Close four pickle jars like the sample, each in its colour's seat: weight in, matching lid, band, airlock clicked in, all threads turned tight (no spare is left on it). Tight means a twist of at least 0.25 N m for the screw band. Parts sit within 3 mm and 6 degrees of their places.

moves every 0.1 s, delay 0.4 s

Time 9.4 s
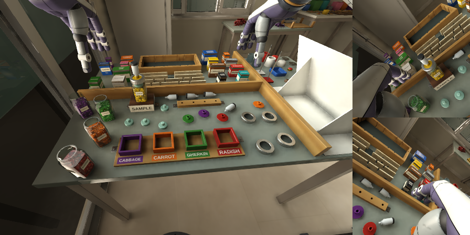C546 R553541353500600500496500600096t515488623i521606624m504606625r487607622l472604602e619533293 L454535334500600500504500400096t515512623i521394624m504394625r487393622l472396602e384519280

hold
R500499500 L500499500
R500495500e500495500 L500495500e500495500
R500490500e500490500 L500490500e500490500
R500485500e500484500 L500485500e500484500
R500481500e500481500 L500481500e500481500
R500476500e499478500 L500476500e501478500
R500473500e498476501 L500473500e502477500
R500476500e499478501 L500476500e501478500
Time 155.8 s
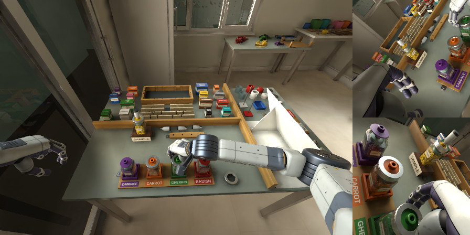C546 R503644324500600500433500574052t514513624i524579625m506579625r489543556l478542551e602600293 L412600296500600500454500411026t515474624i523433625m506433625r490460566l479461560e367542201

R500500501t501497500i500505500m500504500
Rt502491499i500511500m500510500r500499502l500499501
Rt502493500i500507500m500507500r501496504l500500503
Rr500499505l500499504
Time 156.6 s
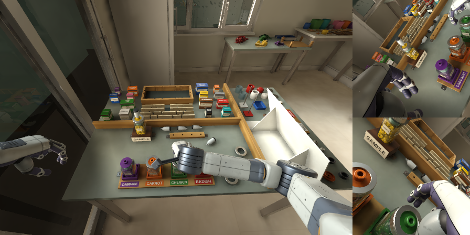C546 R504644325501600501480499598070t515503624i524588626m507588625r490542558l478541552e590611291 L412600296500600500454500411026t515474624i523433625m506433625r490460566l479461560e367542200

R500501499499448500500r500500502
R500500499499446500500e527460511
R499499499500448501500r500499501l501500501e517456518
R499499500500451501500r500499501
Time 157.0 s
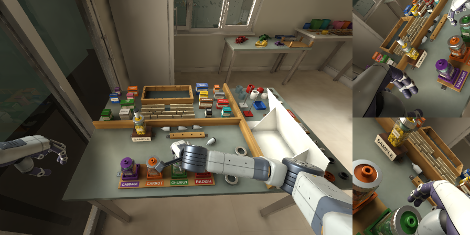C546 R504645325501600501462499592069t515504624i524588626m507588625r490541563l478539558e596608292 L412600296500600500454500411026t515474624i523433625m506433625r490460566l479461560e368541201

R500500500500453501500
R500499500499454501500
R500499500499454501500
R500499500499452501500
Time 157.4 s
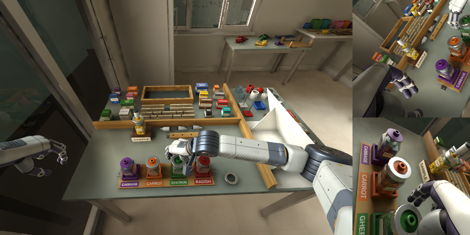C546 R503645324501600501410501545068t515505624i524588626m507588625r490541565l478539559e605593296 L412600296500600500454500411026t515474624i523433625m506433625r490460566l479461560e367541201

R500500499500448501500
R500500499500444501500
R501500499500442500500
R501500499500441500500e450493522
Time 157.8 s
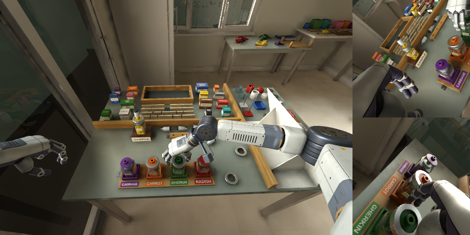C546 R503645324500600501402500482068t515505624i524588626m507588625r490540566l479539560e602584303 L412600296500600500454500411026t515474624i523433625m506433625r490460566l479461560e367541201

R501500499500441500500e449486521
R501500500500441499500t500503500m500499500
R502500501500447499500t500513500i500489500m500488500e456487513
R502500501500457499500
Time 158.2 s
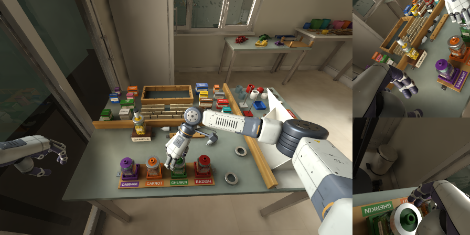C546 R504645323498600500440499420068t515505624i524588626m507588625r490540566l479539560e588585310 L412600296500600500454500411026t515474624i523433625m506433625r490460566l479461560e367541200

R502500501501471499500t500501500i500489500m500494500
Rt500512499i499499500m500498499r500500499l500500499
Rt502530494i499491499m499490497r500500497l500500497
R500500500500500500500t504546486i498484497m499483495
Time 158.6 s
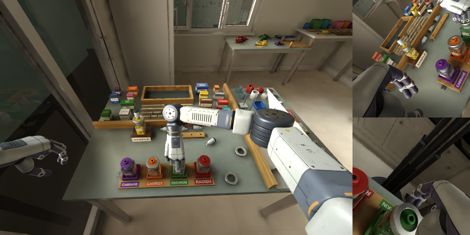C546 R504645323498600498515499401062t515509624i524586626m507585625r490540566l479539560e569580317 L412600296500600500454500411026t515474624i523433625m506433625r490460566l479461560e368541201

R500501500500509500500i498481496m499481494r500500497
R499501499500523500500t504545485i498475495m500476493r500500497l501501498
R499501499500538500500l501501498e527506495
R499501499500549500500i498476495r500500497l501501498
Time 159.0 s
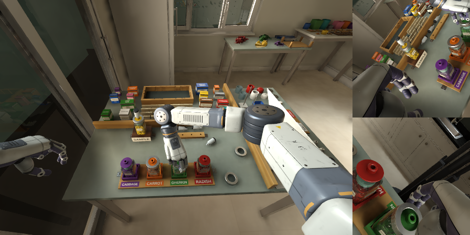C546 R504645323499600499540499408052t515514624i524581626m506581625r490540565l479539559e564578318 L412600296500600500454500411026t515474624i523433625m506433625r490460566l479461560e367541201

R499501499500555500500t503542486i498479496m499479494r500500497l500500498
R499501500500558501500t503537489i498483497m499483495l500500498e550507483
R498501500500559501500t502532492i498485498m500485496r500501497l500500498
R498501500500559501500t502529494i499487498m500487497l500501498
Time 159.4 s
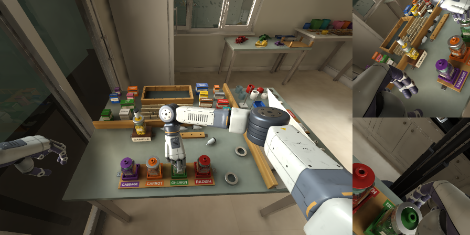C546 R504645323499600499513499401051t515515624i524580625m506580625r490540561l479540555e569580317 L412600296500600500454500411026t515474624i523433625m506433625r490460566l479461560e368541200

R498501500500556501500t502527494i499488498e543500479
R498501501500552501500t502526495m500488498r499501499l500501499
R498501501500550501500t502527495e528504481
R498501501500548501500t503533492i498485498m500485496r500502499e521524474
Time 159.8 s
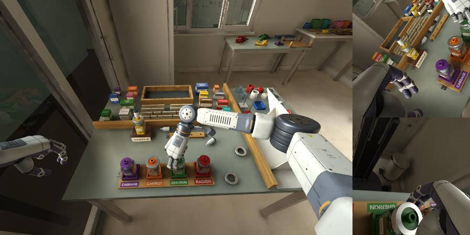C546 R504645323499600500439500421051t515514624i524580625m506580625r490540558l479541553e588582311 L412600296500600500454500411026t515474624i523433625m506433625r490460566l479461560e367541200

R498501500500548501500t504540488i498482497m499481495e512543467
R498501501500551501500t505543486i498480497m499480494e500559461
R499501502500555500500t505545486m499479494e489560463
R499501503501558500500t505544486m500480494
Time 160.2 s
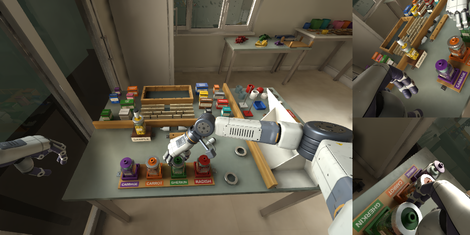C546 R503645324500600501401500483051t515514624i524580625m507580625r490542556l478542551e602582304 L412600296500600500454500411026t515474624i523433625m506433625r490460566l479461560e367541201

R499501503501558500500t505541487i498481496m500481494
R499501503501549500500t505538489i498483497m500483495
R500501503501536500500t505533492i498486498m499485496
R500501503501521499500t508530494i498488499m499486497
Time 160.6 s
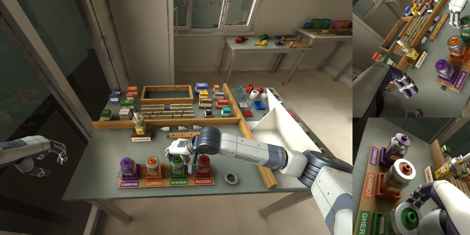C546 R503645324500600500414500550051t514514624i524580625m506579625r490543556l478542551e603602290 L412600296500600500454500411026t515474624i523433625m506433625r490460566l479461560e367541201

Rt511528495i498490499m499487497
Rt513526496i498492499m499488498
Rt514524496i497493499m499489498
Rt514526496i497492499
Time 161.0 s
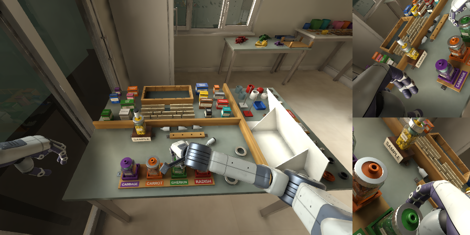C546 R504645324500600500462500593051t510514624i525579625m507580625r490543556l478542551e593616284 L412600296500600500454500411026t515474624i523433625m506433625r490460566l479461560e367541201

R500501502500505500500t514532493i497489498m499486496
R500501502500515500500t514540489i498484497m499482495
R500501502500524499500t514543487i498482496m499481494
R500501502501528499500t515543486e472513499
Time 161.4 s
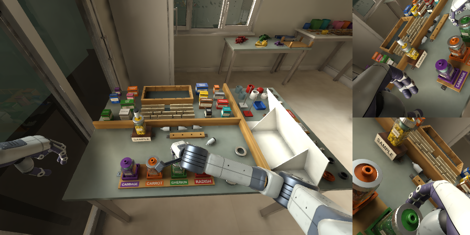C546 R503645324501600501469500595051t510513624i524579626m507580625r490543556l478542551e590617284 L412600296500600500454500411026t515474624i523433625m506433625r490460566l479461560e367541201

R500501502501525499500t518542488i497484497
R500500502500515499500t521538489i496485497m498484495
R500500502500503499500t525533492i495487498m498486497
R500500502500489500500t521526496i495490499m499490498l500500499
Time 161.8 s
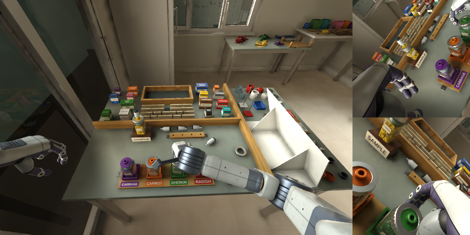C546 R504645324500600500484500599050t508513624i525578625m508579625r490543556l478542551e586620283 L412600296500600500454500411026t515474624i523433625m506433625r490460566l479461560e367542201

R498500501500482500500t511515499i498494499m500495499
R497500501500485500500t498503500i501498500m501500500l500500501
R496500501500492500500t494499499i502500500m501503500l500500501
Rt494498499i502502500m501505500
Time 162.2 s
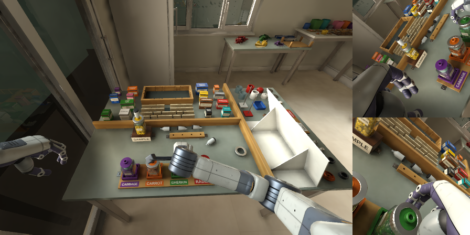C546 R504645325501600500503499600049t507514624i525579625m506578625r490543556l478542551e581622283 L412600296500600500454500411026t515474624i523433625m506433625r490460566l479461560e367541201

Rt498492499i501507500m500509500r500499501l500499501
Rt504488500i500512500m500513500r500500503l500500503
Rt508490500i499507500m500508500r500499504l501498505
Rt507497501m500502500r500497504l501499503
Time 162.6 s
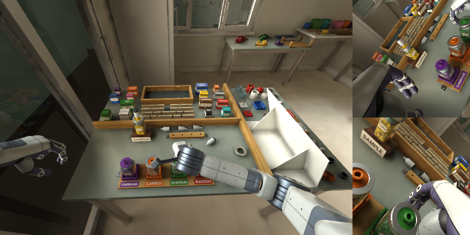C546 R504645324501600501483499599053t509511624i525580625m506578625r490543556l478542551e587619283 L412600296500600500454500411026t515474624i523433625m506433625r490460566l479461560e367541201

Rt504503501i499499500r500498505l501498504
R501495500500498499500r500499505
R504484501500494500500t501503500
R512474504500486500500t501501500i499501500m500501500l500500502e522481510
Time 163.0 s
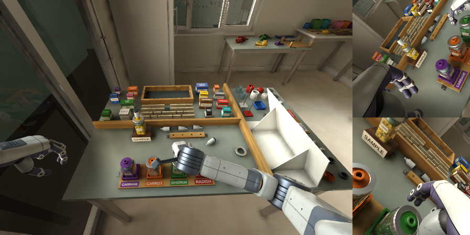C546 R504645325501600501482499598075t510501624i525590626m506591625r490542559l478541554e587619283 L412600296500600500454500411026t515474624i523433625m506433625r490460566l479461560e367541201

R525474508500474500500r500500502
R537481512499464500500
R545491513499459500500
R546497514499459500500
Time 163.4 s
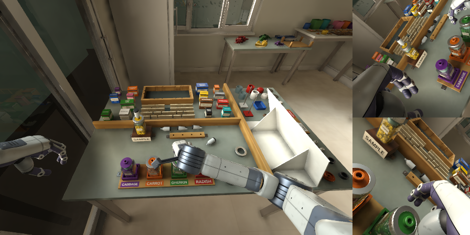C546 R505642325501600501479499598071t514503624i524590626m506589625r490540564l479539558e588618284 L412600296500600500454500411026t515474624i523433625m506433625r490460566l479461560e368541201

R545502514499460501500
R543505514499461501500e534460489
R542509514499462501500
R541510515500463501500
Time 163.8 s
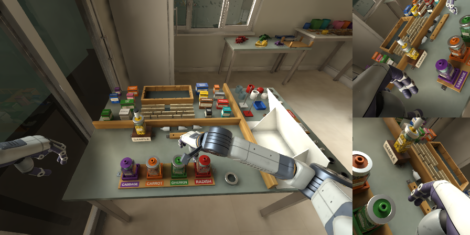C546 R517635329502600501439501579072t515504624i523590626m506590625r490540566l478539560e609603284 L412600296500600500454500411026t515474624i523433625m506433625r490460566l479461560e367541200

R542512514500462501500
R543513514500460501500
R543515513499459500500
R543516513499458500500
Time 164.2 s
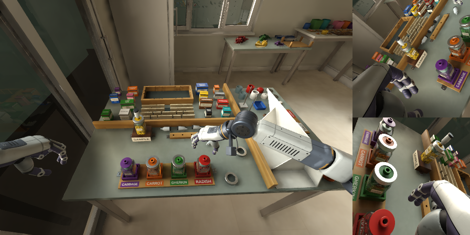C546 R535636334501600500407501536072t515504624i523590626m506590625r490540566l478539560e623588280 L412600296500600500454500411026t515474624i523433625m506433625r490460566l479461560e368541201

R543516514500457500500
R543517514500458499500e479497527
R543517514500458499500e477494529
R544518514500458499500e475494528
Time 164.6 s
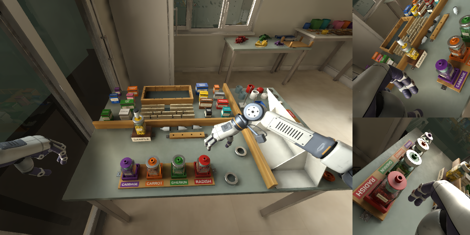C546 R552642340500600500401500483072t515504624i523590626m506590625r490540566l478539560e622587282 L412600296500600500454500411026t515474624i523433625m506433625r490460566l479461560e367541201

R543518513500458499500e474496526
R542517513500459498500e475495523
R535513511500465498500
R527509509500473498500
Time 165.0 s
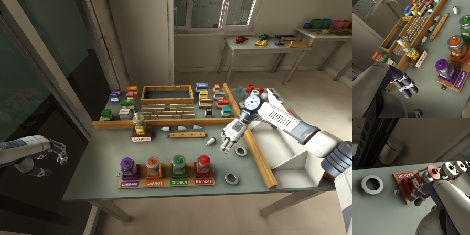C546 R569648345499600500427500431072t515504624i523590626m506590625r490540566l478539560e614586292 L412600296500600500454500411026t515474624i523433625m506433625r490460566l479461560e367541200

R517506505500484498500
hold
R501501500500498499500
hold
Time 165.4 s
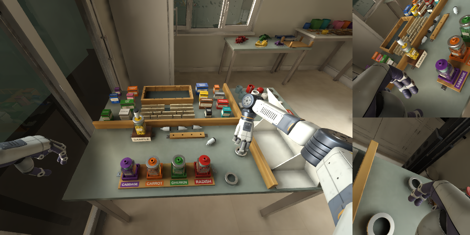C546 R586655350499600500473499404072t515504624i523590626m506590625r490540566l478539560e605585301 L412600296500600500454500411026t515474624i523433625m506433625r490460566l479461560e367541200

hold
R501511500
R501523500501500500500
R501533499
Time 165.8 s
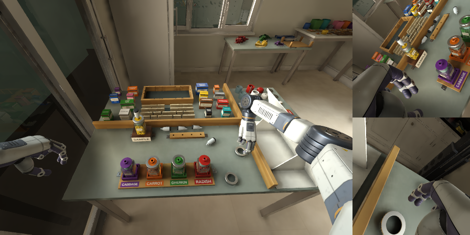C546 R590656352500600500487500401072t515504624i523590626m506590625r490540566l478539560e602584303 L412600296500600500454500411026t515474624i523433625m506433625r490460566l479461560e367541201

R500533500t500506500i500495500m500494500
R500527500t500512500i500489500m500488500
R500518500t500512500i500489500m500488500
R500509500t500504500i500494500m500498500
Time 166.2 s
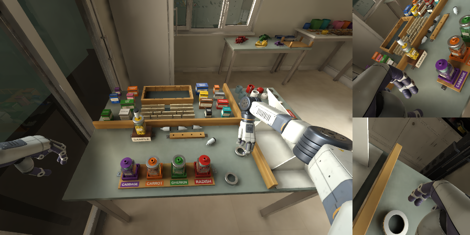C546 R590660352500600500487500401072t515504624i523590626m506590625r490540566l478539560e601586303 L412600296500600500454500411026t515474624i523433625m506433625r490460566l479461560e367541201

Rt501511499i500497500m500496499r500500499l500500499
Rt502529494i499489498m500488497r500500497l501500497
Rt504544487i498480496m499479494
Ri498478496r500500497l501501497
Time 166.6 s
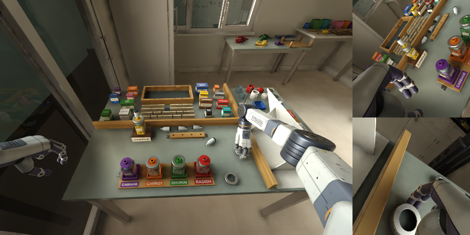C546 R590671352500600500487500401055t515512624i523582626m506581625r490540566l478539560e595591304 L412600296500600500454500411026t515474624i523433625m506433625r490460566l479461560e367541200

Rt504544485i498475495m499476493r500500497l501500497
Rm500476493l500500498
R496494498500499500500r499500497l500500498
R489483495500495500500t503542487i498477496m500478494r499500497l500500498
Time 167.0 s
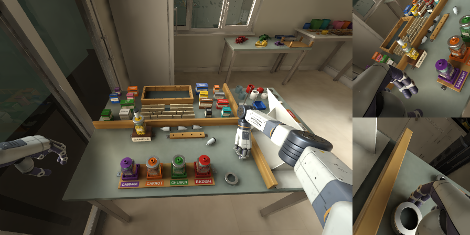C546 R590672352500600500487500401051t515515624i523581625m506580625r491540564l479539557e594591305 L412600296500600500454500411026t515474624i523433625m506433625r490460566l479461560e367541201

R479473490500491500500t503538489i499479497m500480495l500501498
R469466486500487500500t502534491i499482497m500483496r500501497l500501498e522487493
R462464483500484500500t502529493i499485498m500485496e517482497
R459465482500483500500t501525495i498487498m500487497l500501499e510475505
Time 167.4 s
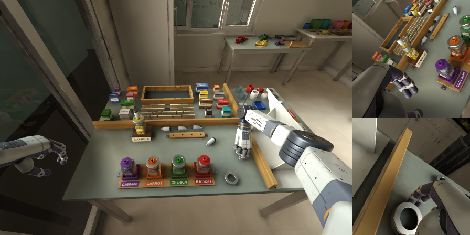C546 R590671351500600500488500401050t515515624i523581625m506579625r490540561l479539554e595591304 L412600296500600500454500411026t515474624i523433625m506433625r490460566l479461560e367541201

R458467481499483500500t501523496i499488499m500488498r500501499l500501499e504470509
R458469481499484500500m500488497e498472512
R457470480499483501500t502529494i499485498m500485497r500502499e492472515
R457471480499483501500t503536491i498482497m500482495e488472516
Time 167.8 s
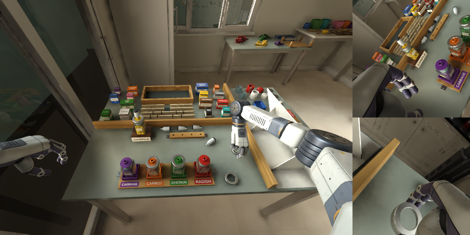C546 R577657346501600501507501400051t515514624i524581625m506580625r490541557l478541552e604583302 L412600296500600500454500411026t515474624i523433625m506433625r490460566l479461560e367541201

R455472480499483500500t504542487i498479496m500479494e480473519
R454475479499484500500t504544485i498478495m500478493e476474519
R453481479499484500500t504543486e472480518
R453489479499484500500t504542487i498478496e466485518
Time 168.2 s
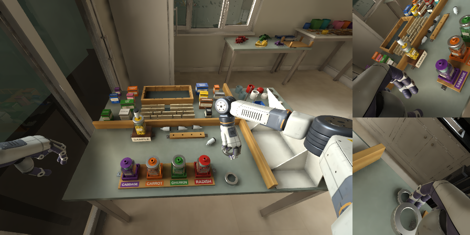C546 R562646338501600501527501404051t515514624i524580626m506579625r490542556l478542551e603575306 L412600296500600500454500411026t515474624i523433625m506433625r490460566l479461560e367541200

R461501483499487500500t504539488i498480496m499480494e467491515
R477513490500492500500t503534491i498483497m499483495e477499509
R491516496500496501500t503529493i498486498m499486496
R498510499t503525495i498488498m500487497
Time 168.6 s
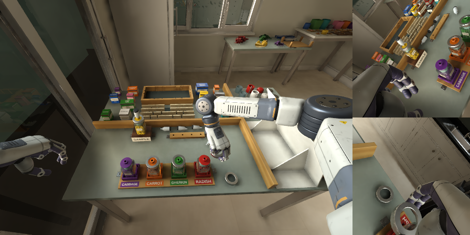C546 R544636330500600501549500413050t515514624i524580625m507579625r490543556l478542551e595565313 L412600296500600500454500411026t515474624i523433625m506433625r490460566l479461560e367541201

Rt503523496i498489499m500488498
R500500500
Rt501528494i499486498m500486496
Rt502536491i499481497m500482495
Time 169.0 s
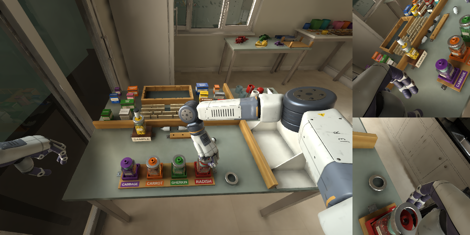C546 R533639325501600501560500420051t515514624i524580625m506579625r490543556l478542551e585563317 L412600296500600500454500411026t515474624i523433625m506433625r490460566l479461560e368541201

R500501499t503542487i498478496m500479493
R500503498499500501500t503545485i498477495m499478493
R500508498t503544486
R500511499t503543486i498478495m499479493
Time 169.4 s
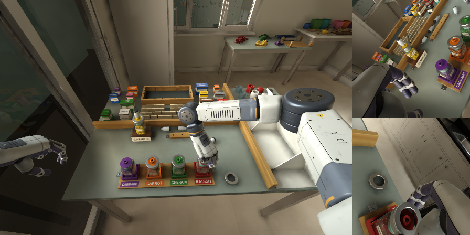C546 R533640325500600500560500420051t516514624i523581625m506579626r490543556l478542551e584564317 L412600296500600500454500411026t515474624i523433625m506433625r490460566l479461560e367541201

R500509500t504540488i498480496m500481494
Rt504535491i498483497m500483495
R500503500t504531493i498485498m500484496
Rt503529494i498486498m500486496
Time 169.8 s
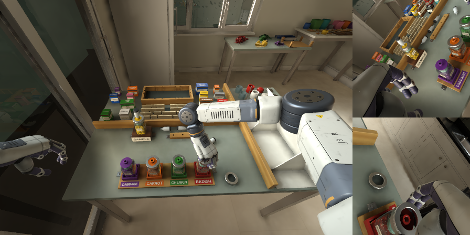C546 R532641324499600500560500420050t515514624i524580625m506579625r490543556l478542551e585565317 L412600296500600500454500411026t515474624i523433625m506433625r490460566l479461560e367541200

Rt502527494
R501503500500507500500t502526495i499487499m500487497
R501503500500520500500t502529494i499486498m500486496
R501503500500535500500t503536491i499482498m500483495e517504493
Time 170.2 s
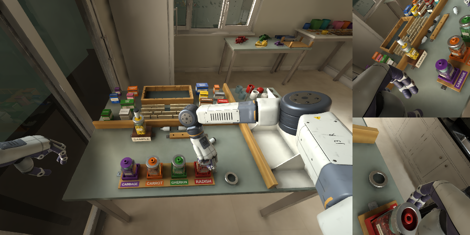C546 R532643324499600500560500420051t515514624i523580625m506579625r490543556l478542551e585566317 L412600296500600500454500411026t515474624i523433625m506433625r490460566l479461560e368542201

R501503500500546500500t504539489i498481497m500481494
R500501500500553500500m500482495
R500501499500554501500e536506481
R500501499500554501500t504538489
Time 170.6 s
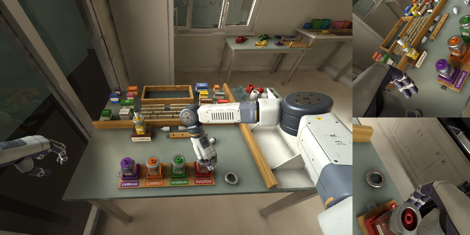C546 R533643324499600500551501414051t514513624i524580625m506579625r490543556l478542551e586567316 L412600296500600500454500411026t515474624i523433625m506433625r490460566l479461560e368541201

R500501499500555501500t504537490i498482497m500483495
R500501499500555500500t504535491i498483497m500484496e540500471
R501501499500556500500t504533492i498484497m500485496
R500501498500554500500t504532493i498485498e535493470
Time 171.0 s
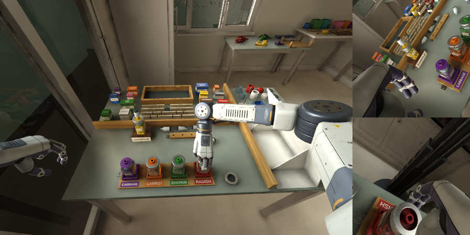C546 R532644324500600501476501403050t514514624i524580625m506578625r490543556l478542551e601569308 L412600296500600500454500411026t515474624i523433625m506433625r490460566l479461560e367541200

R500501498500554501500t504531493m500486497
R500501498500550501500t504530494i498486498m500487497
R500502498500544500500e518489482
R499502498500539500500e511495487
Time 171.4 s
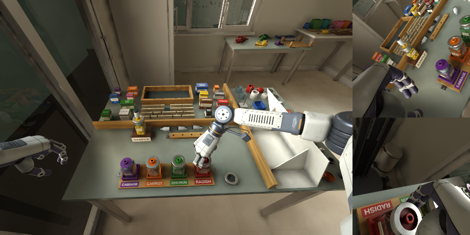C546 R532644325501600501422501438051t514514624i524580625m506578625r490543556l478542551e613569300 L412600296500600500454500411026t515474624i523433625m506433625r490460566l479461560e367541200

R498502498500536500500t505531493i498485498m500486497e510511484
R498502497500537501500t505534491i498484497m500485496e510528478
R499502497500538500500t506537490i498483497m500484496e507539476
R499502498500541500500t506539489i498482497m501483495
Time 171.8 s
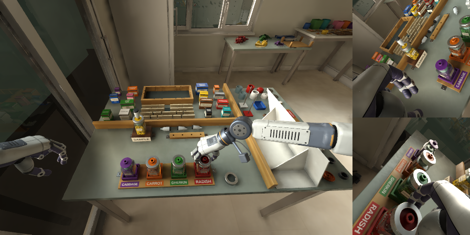C546 R533644325501600501400501502051t514513624i524580625m506579625r490543556l478542551e623566290 L412600296500600500454500411026t515474624i523433625m506433625r490460566l479461560e367541201

R499502499500545500500t506540489i498481497m501482495
R498502499501547500500t506539489
R498502499501545500500t506537490
R498501499500538500500t503523496i499489499m500489498
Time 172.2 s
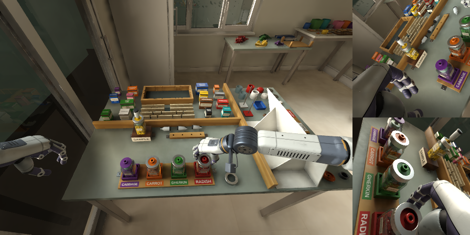C546 R532644324501600500414501551051t514514624i523580625m505578625r490543556l478542551e627574283 L412600296500600500454500411026t515474624i523433625m506433625r490460566l479461560e367541200

R498501499500524500500t501504500i500498500m500498500
R498500499500512499500t500498500i500502500m500502500
Rt500496500i500504500m500503500
Rt501491500i500508500m500507500r500499501l500499501
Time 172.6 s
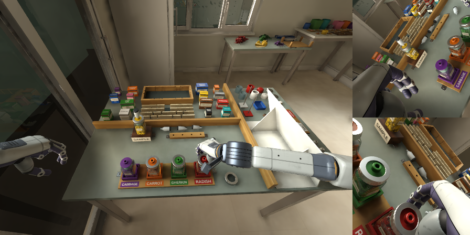C546 R533644325501600500459500591050t514514624i523580625m506578625r490543556l478542551e623586281 L412600296500600500454500411026t515474624i523433625m506433625r490460566l479461560e367541201

R500500499500500500500t502491500i500509500m501510500r500497503l501498503
Rt501495500i500503500r500498506l501498505
Rt501500500m501502500r500500505
R500500501500489500500t500502500m500498500r500500503
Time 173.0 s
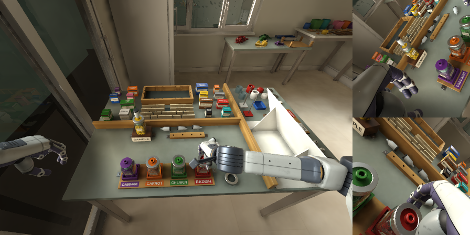C546 R532644324501600500481500598056t513511624i523582625m505581625r490543556l478542551e619591283 L412600296500600500454500411026t515474624i523433625m506433625r490460566l479461560e367541200

R500501500500475500500r500500502l500500502
R501501500500461500500r500500502
R501501499499453500500r500500502l500500502
R501499500500452500500r500500502l500500502
